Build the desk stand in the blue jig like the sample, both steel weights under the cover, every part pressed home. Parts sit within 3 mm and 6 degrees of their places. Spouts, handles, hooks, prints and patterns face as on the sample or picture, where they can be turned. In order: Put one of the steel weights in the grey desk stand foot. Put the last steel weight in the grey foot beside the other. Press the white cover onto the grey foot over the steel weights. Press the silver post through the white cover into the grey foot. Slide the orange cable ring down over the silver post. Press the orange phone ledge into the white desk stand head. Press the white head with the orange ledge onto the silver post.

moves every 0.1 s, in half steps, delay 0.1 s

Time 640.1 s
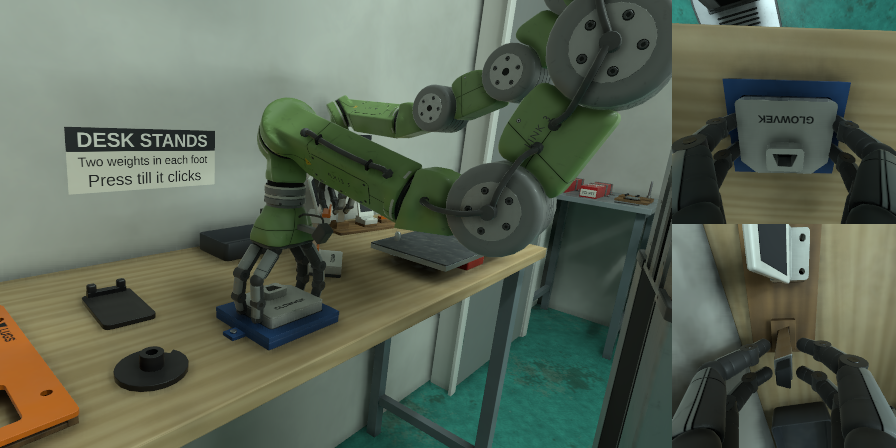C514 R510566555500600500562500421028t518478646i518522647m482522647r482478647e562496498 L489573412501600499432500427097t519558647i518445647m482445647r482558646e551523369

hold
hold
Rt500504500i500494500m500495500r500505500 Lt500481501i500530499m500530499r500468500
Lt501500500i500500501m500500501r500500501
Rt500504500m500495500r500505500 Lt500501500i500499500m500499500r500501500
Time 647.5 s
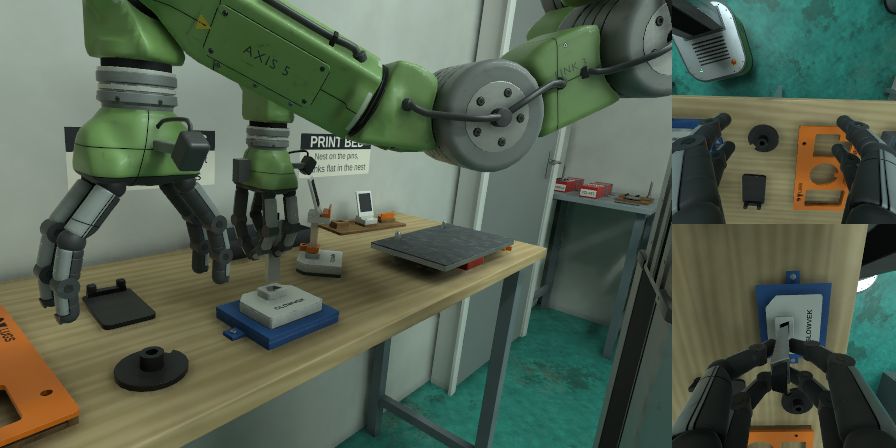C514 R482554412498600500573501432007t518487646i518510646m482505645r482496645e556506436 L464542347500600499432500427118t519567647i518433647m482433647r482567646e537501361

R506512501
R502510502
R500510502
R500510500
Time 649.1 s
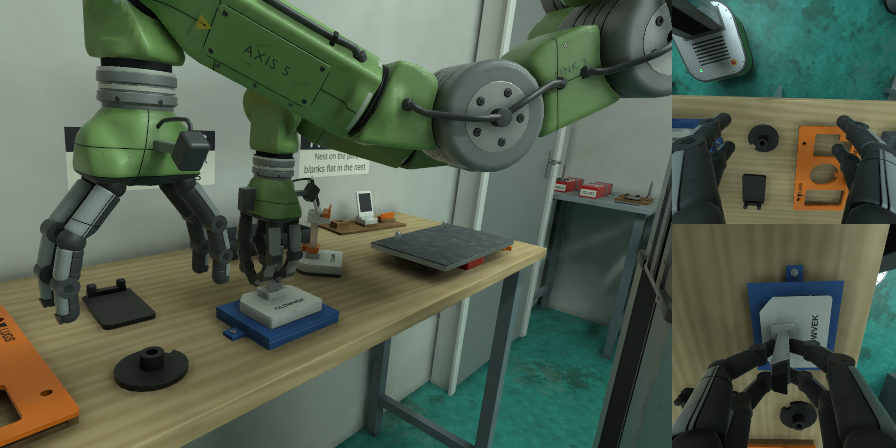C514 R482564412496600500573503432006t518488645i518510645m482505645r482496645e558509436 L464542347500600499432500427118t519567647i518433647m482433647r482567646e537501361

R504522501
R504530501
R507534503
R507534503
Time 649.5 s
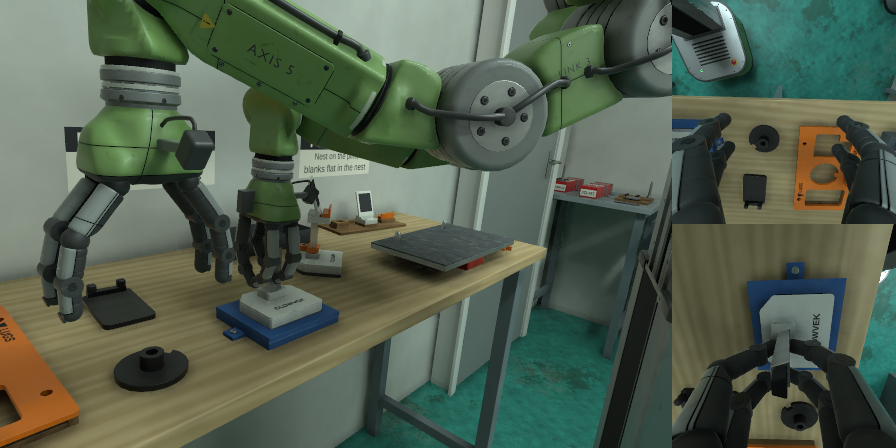C514 R482564412496600500573503432006t519488645i518510645m482505645r482496645e557508436 L465542347500600499432499427118t519567647i518433647m482433647r482567646e537501361

Ri500450456
hold
hold
R507522503
R507514503
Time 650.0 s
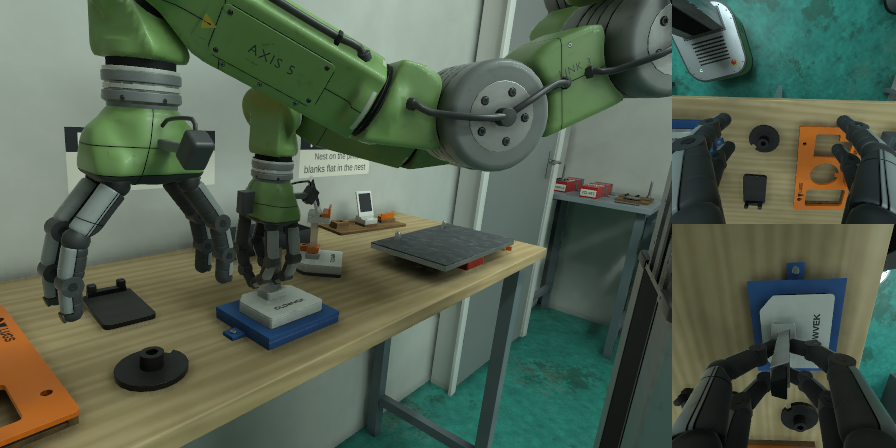C514 R482564412496600501573503432006t519488644i518510644m482505645r482496645e557508436 L465542347500600499432499427118t519567647i518433647m482433647r482567646e537501361

R507506503
R507500503t500530482i500458470m500461468r500540468
R504500501t500511495i500483493m500484492r500516492
Rt500499500i500499500m500500501r500500501
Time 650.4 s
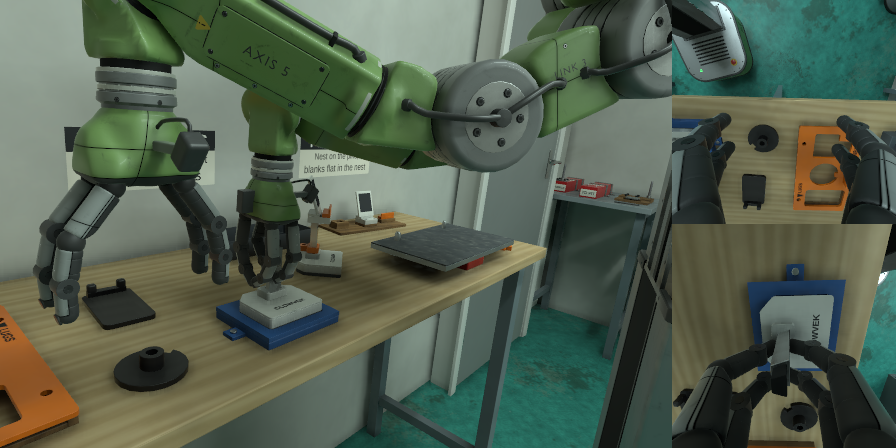C514 R482564412497600500573503432007t518488645i518510645m482505645r482496645e558509436 L464542347500600499432500427118t519567647i518433647m482433647r482567646e537501361

Rt500499500i500501500m500501500r500499500
R504502501500500500500t500499499m500501499r500499499
Rt500499500i500501500m500501499r500499499
Rt500495500i500505500m500506500r500494500
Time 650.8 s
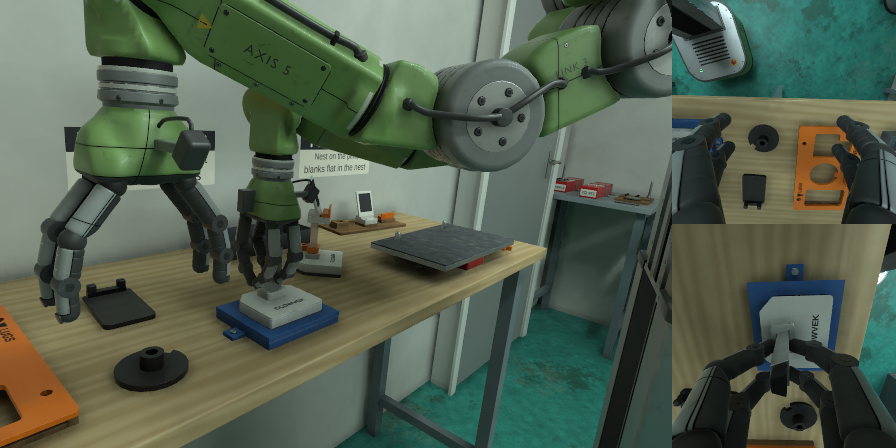C514 R483564412497600500573503432012t518485645i518513646m482508646r482493646e558509436 L464542347500600499432500427118t519567647i518433647m482433647r482567646e537501361

Rt500490501i500509500m500513500r500486500
Ri500509501m500512501r500487501
Rt500496501i500506501m500509501r500490501
R504496501t500501501i500502501
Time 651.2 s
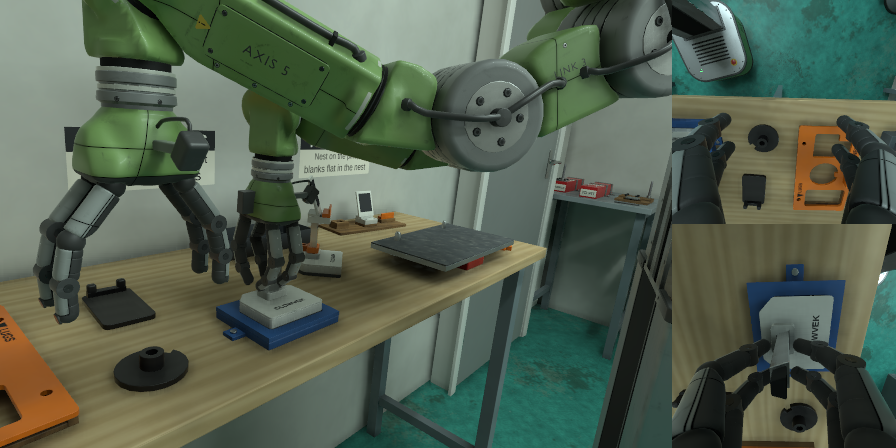C514 R483564412497600500573503432029t519476646i518521646m482519646r482482646e558509436 L464542347500600499432500427118t519567647i518433647m482433647r482567646e537501361

R502480502t500503500
R502460502t500502500
R502436500m500501500r500499500
R504420499t500497500i500503500m500504500r500496500
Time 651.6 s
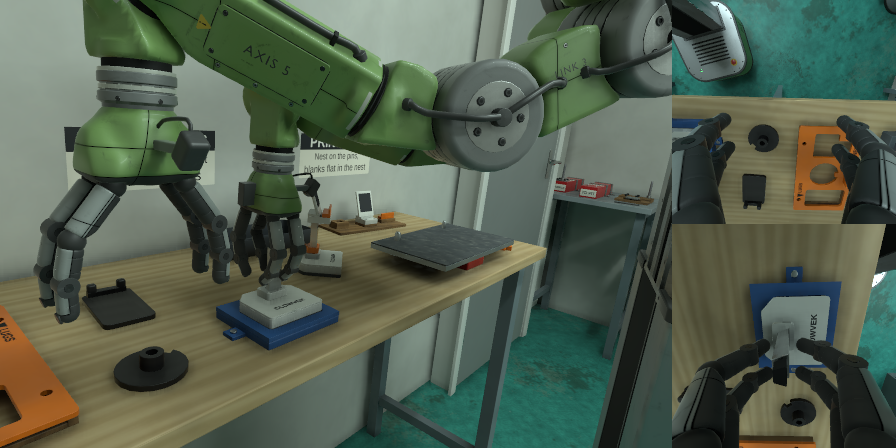C514 R483560412497600500573503432028t519478646i518522647m482521647r482479647e558508436 L464542347500600499432500427118t519567647i518433647m482433647r482567646e537501361

R502410502t500492500i500509500m500509500r500491500
R505410503t500488500i500513500m500513500r500487500
R505408505500502498500t500490500
R505408507500504498500
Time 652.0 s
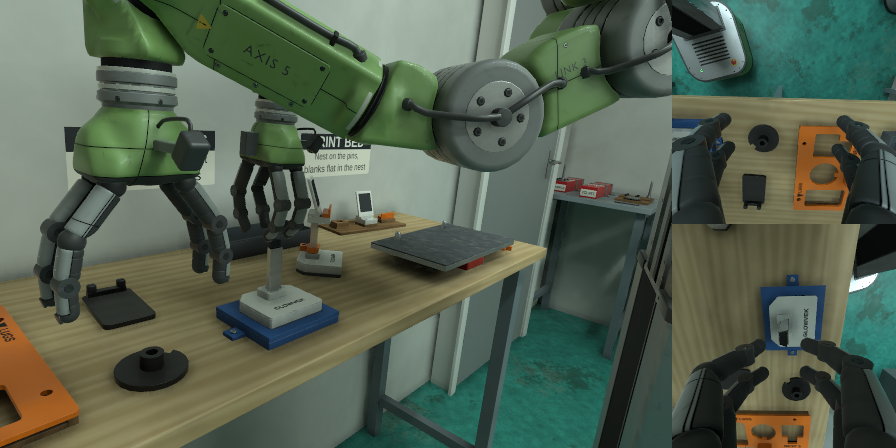C514 R483540412496600500573503432046t519469646i518531647m482531647r482469647e555500435 L464542347500600499432500427118t519567647i518433647m482433647r482567646e537501361

R506406515500506500500
R512408525502508500500
R518412540502514498500
R523424559500522498500
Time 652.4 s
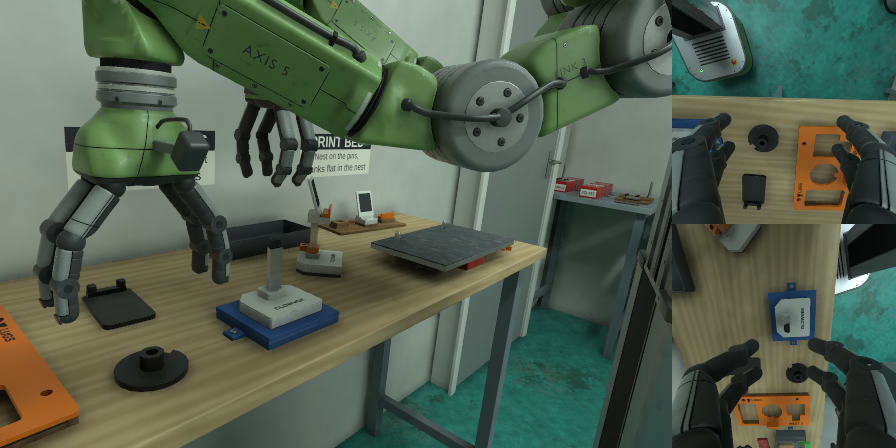C514 R484523415496600500570503429054t519465646i518535647m482535647r482465647e554490436 L464542347500600499432500427118t519567647i518433647m482433647r482567646e537501361

R530450578500530500500
R534480594500536500500
R536504602500538498500
R536516604500538498500
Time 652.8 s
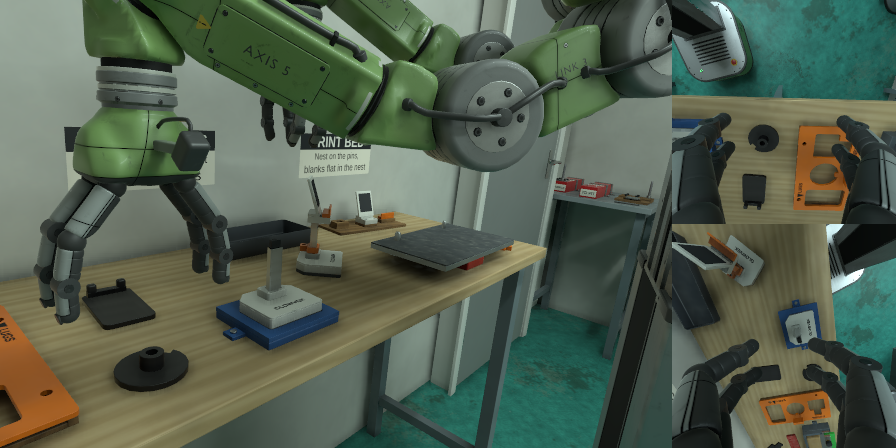C514 R490512433496600500551502414054t519465646i518535647m482535647r482465647e564480446 L464542347500600499432500427118t519567647i518433647m482433647r482567646e537501361

R536522604502538498500
R536524602502538500500e536514535 Le498502500
R536524602502540500500
R538522604500540500500
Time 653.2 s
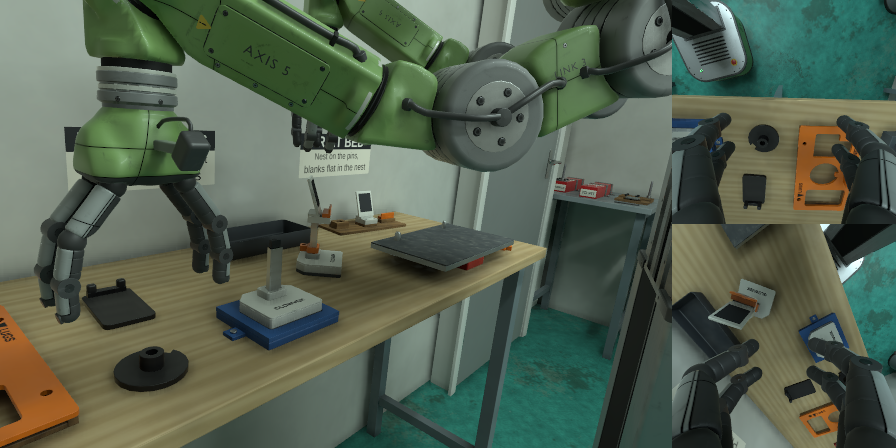C514 R498517455497600501525502403054t519465646i518535647m482535647r482465647e572484454 L464542347500600499432500427118t519567647i518433647m482433647r482567646e537501361

R540522603500538500500
R541524601502538498500
R545524598502540498500
R549524596500542500500
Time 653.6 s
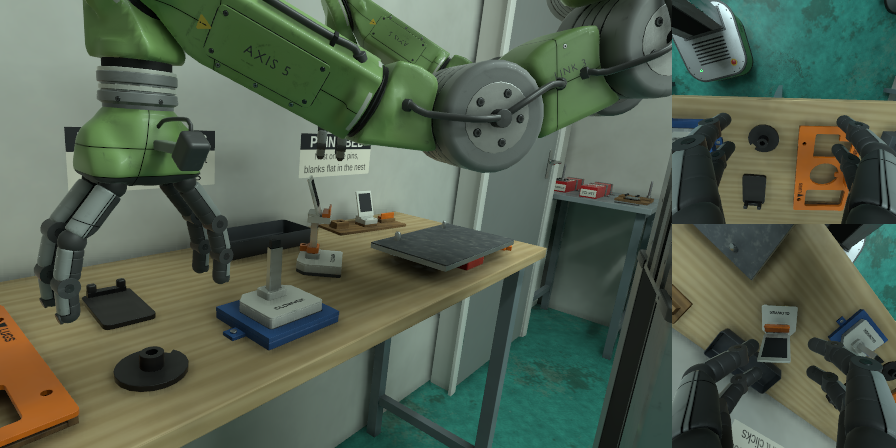C514 R505521474498600501499501400054t519465646i518535647m482535647r482465647e576487458 L464542347500600499432500427118t519567647i518433647m482433647r482567646e537501361

R554524593500542500500
R562526588502542500500
R567526585502542500500
R571526580500542498500
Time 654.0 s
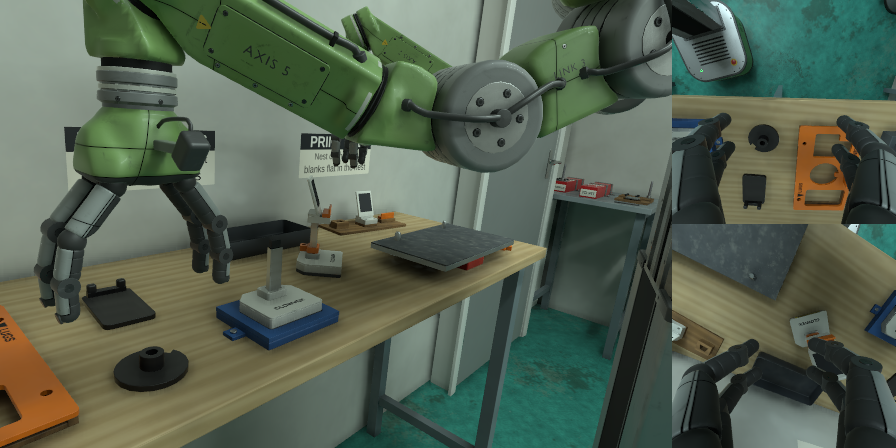C514 R516526494498600501468501405054t519465646i518535647m482535647r482465647e582492463 L464542347500600499432500427118t519567647i518433647m482433647r482567646e537501361

R576526576500542498500
R579526571502544500500e529518506
R584526564502544500500e534514499
R590524559500542498500e534510497
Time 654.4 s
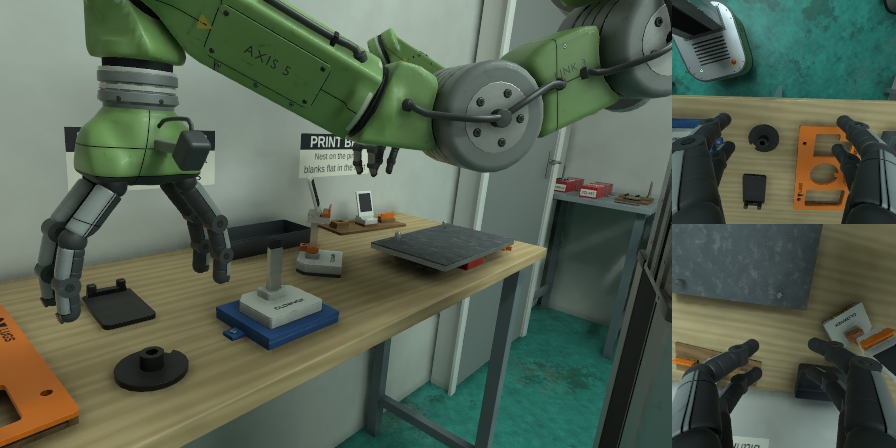C514 R534533513499600501437500423054t519465646i518535647m482535647r482465647e591498465 L464542347500600499432500427118t519567647i518433647m482433647r482567646e537501361

R593524553500542498500e532514495
R596524548500542500500e531512491
R600526544500540500500e530510487
R601524537500540498500e526508488
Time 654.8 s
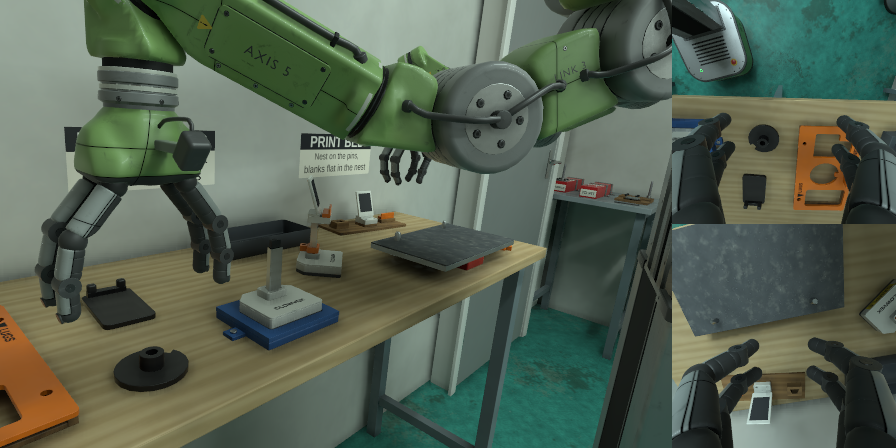C514 R554538524499600501416499446054t519465646i518535647m482535647r482465647e597500463 L464542347500600499432500427118t519567647i518433647m482433647r482567646e537501361

R602524531502538498500
R603522529502538498500
R605522527500538498500
R605522527500538498500
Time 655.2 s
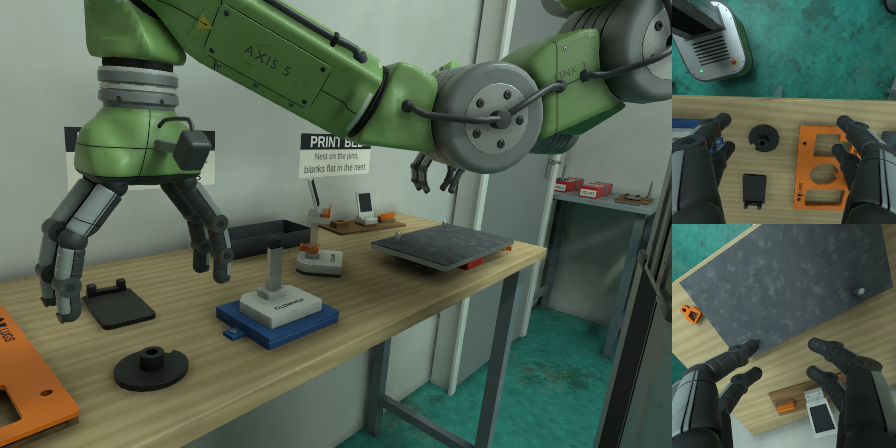C514 R576544531499600501404499473054t519465646i518535647m482535647r482465647e602503461 L464542347500600499432500427118t519567647i518433647m482433647r482567646e537501361

R605524527500538500500
R605524527500538500500
R605522529500538498500
R603524527500538498500
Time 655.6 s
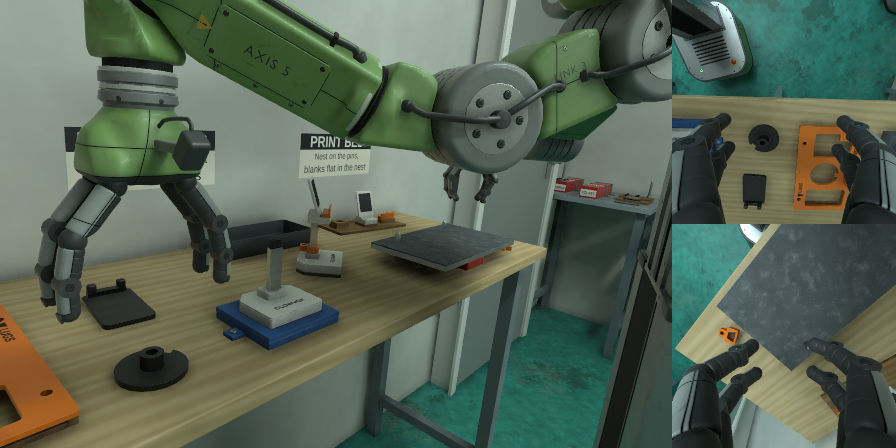C514 R599549537499600500400499501054t519465646i518535647m482535647r482465647e604506463 L464542347500600499432500427118t519567647i518433647m482433647r482567646e537501361

R599530526502536498500
R592538523502534498500
R578550521500528498500
R559560515500520498500
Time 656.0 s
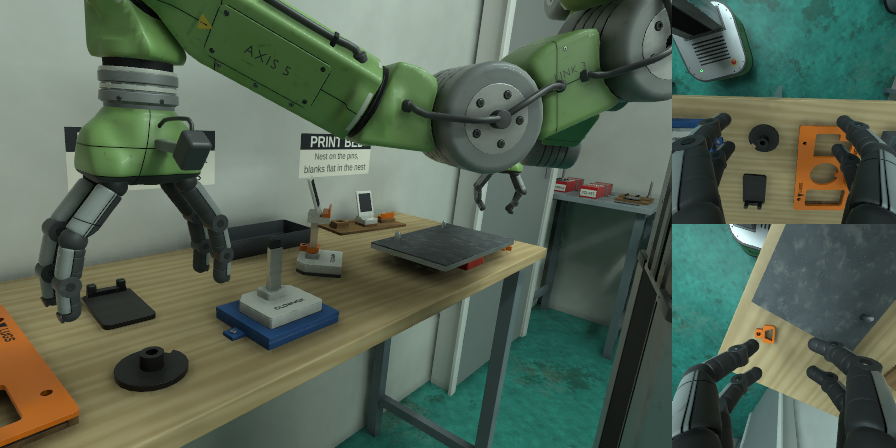C514 R617555541499600500403499525054t519465646i518535647m482535647r482465647e607509467 L464542347500600499432500427118t519567647i518433647m482433647r482567646e537501361

R534556509502512498500
R513542504
R500522500502500500500
hold
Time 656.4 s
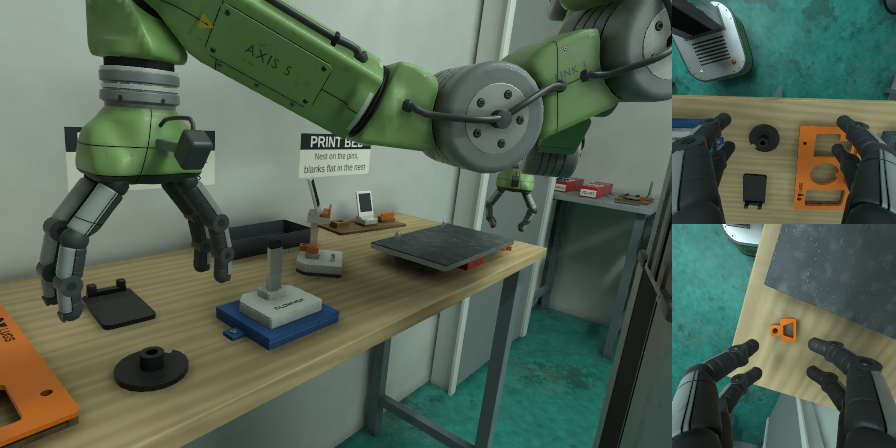C514 R625567544500600500406500535054t519465646i518535647m482535647r482465647e609513469 L465542347500600499432499427118t519567647i518433647m482433647r482567646e537501361

R500498498
hold
hold
hold
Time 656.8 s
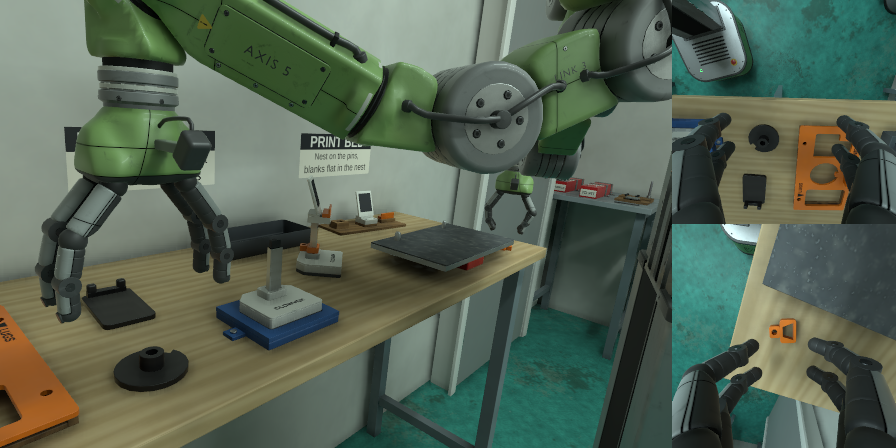C514 R625567544500600500406499534054t519465646i518535647m482535647r482465647e609513469 L465542347500600499432499427118t519567647i518433647m482433647r482567646e537501361

hold
R500500498
hold
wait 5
R503512495
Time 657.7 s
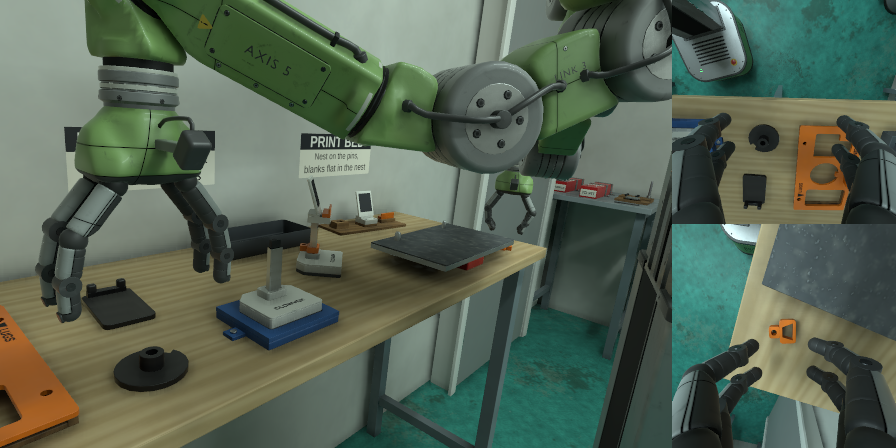C514 R625567544500600500406499534054t519465646i518535647m482535647r482465647e609513469 L465542347500600499432499427118t519567647i518433647m482433647r482567646e537501361

R503526493
R501534496
R502536498
R502530498
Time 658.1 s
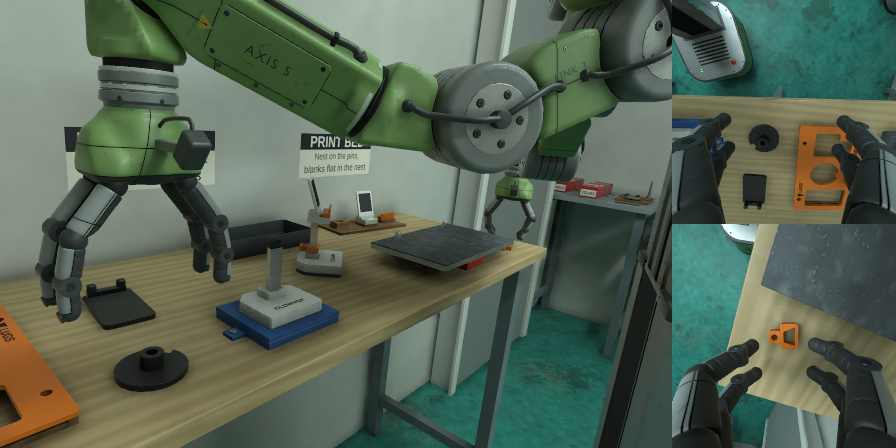C514 R625573543500600500406499534054t519465646i518535647m482535647r482465647e608516468 L464542347500600499432500427118t519567647i518433647m482433647r482567646e537501361

R502520498500500500500
R502514498
R500512498
hold
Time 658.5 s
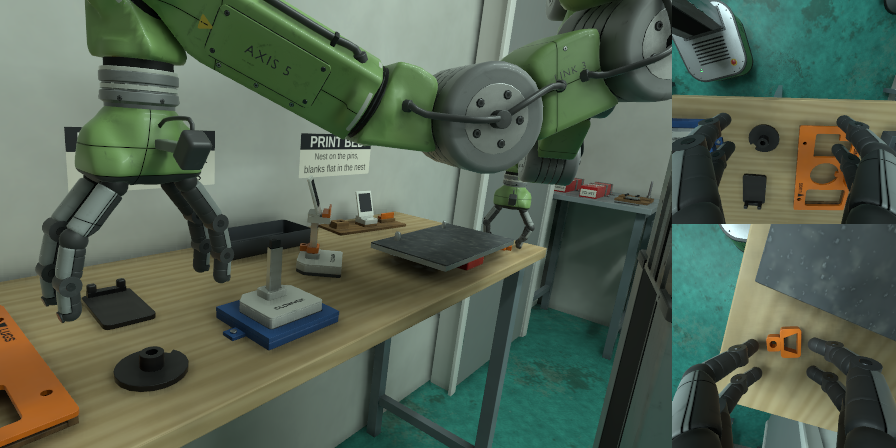C514 R625578543500600500406500534054t519465646i518535647m482535647r482465647e608517468 L465542347500600499432499427118t519567647i518433647m482433647r482567646e537501361

R502500500
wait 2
Rt500502500i500497500m500497500r500503500
Rt500508500i500491500m500491500r500509500
Rt500512500i500488500m500488500r500512500
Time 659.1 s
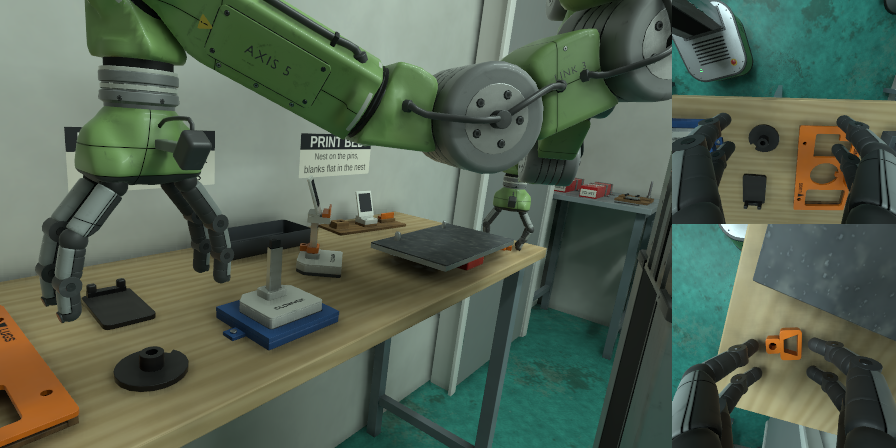C514 R625578543500600500406500534052t519466646i518534647m482534647r482466647e608517468 L465542347500600499432499427118t519567647i518433647m482433647r482567646e537501361

Rt500512500i500488500m500487500r500512500
Rt500512500i500487500m500487500r500513500
Rt500502499i500495498m500497499r500503499
Rt500505498i500488496m500494497r500506497
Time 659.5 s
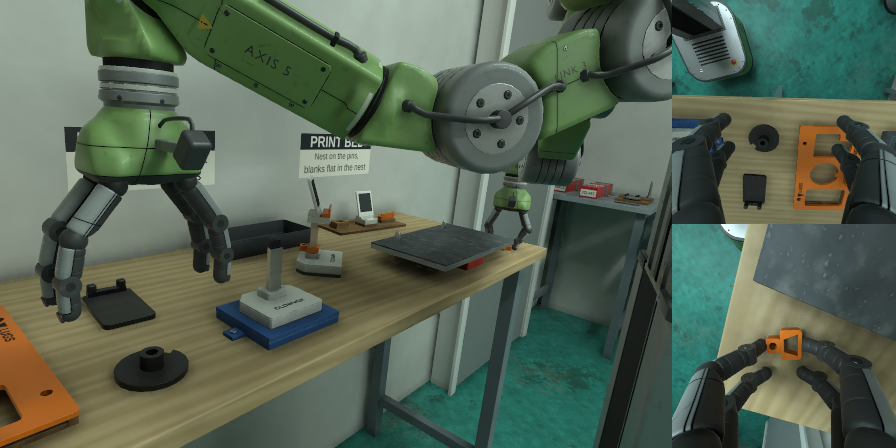C514 R625578543500600500406500534035t519475648i518526648m482519647r482481647e608517468 L464542347500600499432499427118t519567647i518433647m482433647r482567646e537501361

Rt500510496i500482493m500491495r500510495
R502498500t500512496i500482494m500489495r500511495
R502482500t500515496i500481494m500490497r500510497
R500460498
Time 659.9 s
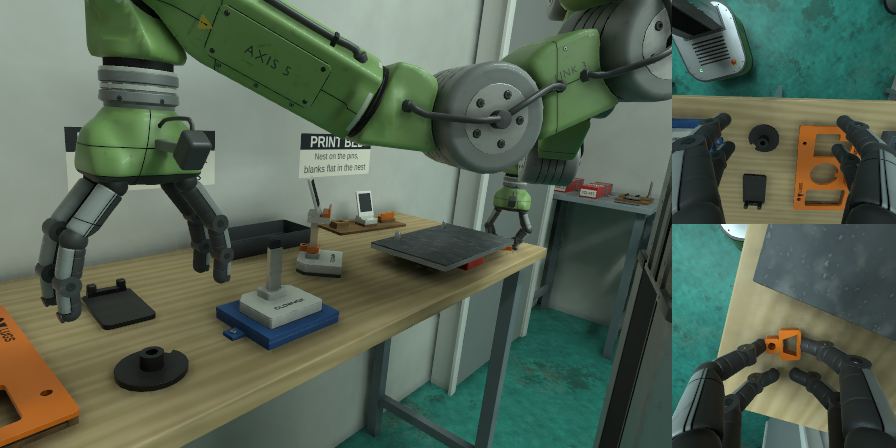C514 R625578543500600500406500534034t519474647i518525647m482510642r482490642e608516468 L464542347500600499432499427118t519567647i518433647m482433647r482567646e537501361

R496434499500498500500m500498500r500502500
R491416497500496500500
R479408497500494500500
R467408497498490500500
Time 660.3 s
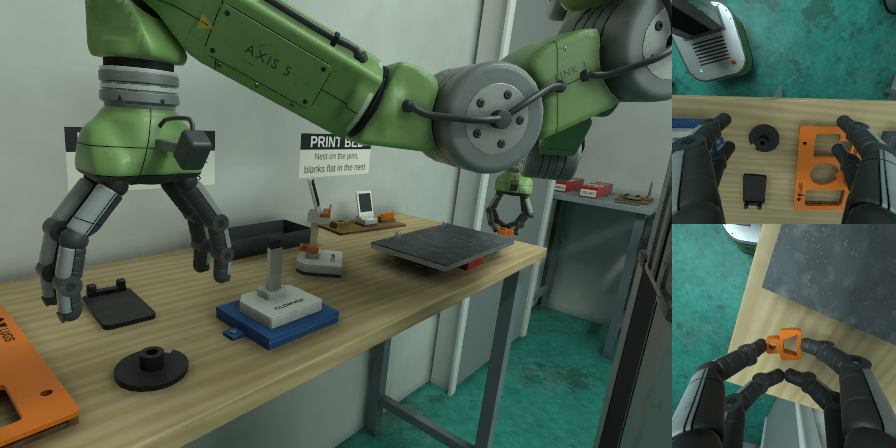C514 R624563543500600501405500533034t519475647i518525647m482507642r482493642e608512468 L465542347500600499432499427118t519567647i518433647m482433647r482567646e537501361

R449416498498484500500
R433428496498478500500
R414446493498472500500
R400464493498468500500
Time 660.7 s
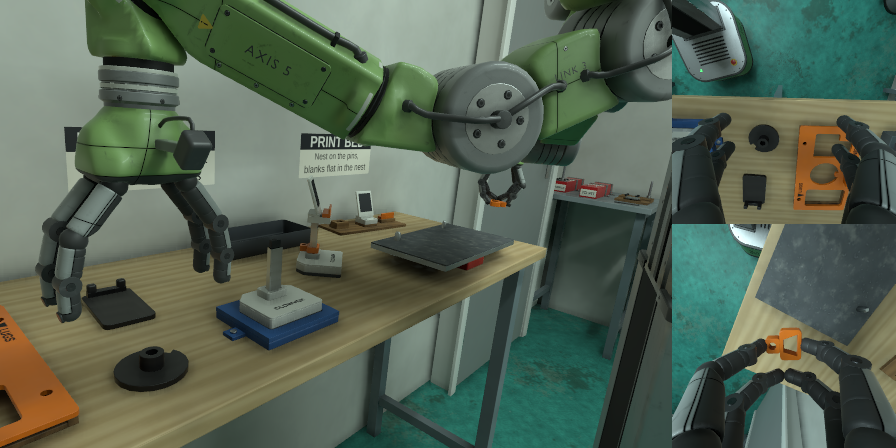C514 R611546542500600500402500520034t519475647i518525647m482507642r482493642e605505468 L465542347500600499432499427118t519567647i518433647m482433647r482567646e537501361

R394476492500464502500e481474497 L502500498502500500500e500502500
R392482492500464502500
R390484492500464502500
R392484492500464502500
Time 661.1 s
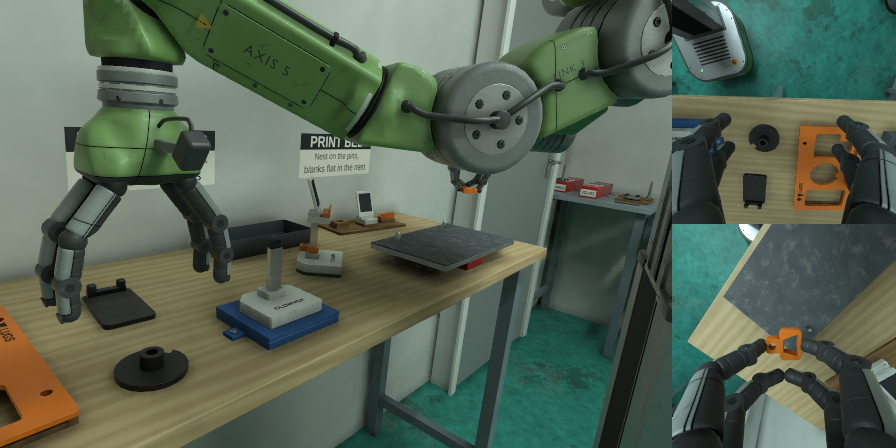C514 R588541541501600500400501494034t519475647i518525647m482507642r482493642e601501469 L464542347500600500432500427118t519567647i518433647m482433647r482567646e537502361

R392484492500464502500
R390484492500466502500
R390484492500466502500
R392484492498464502500
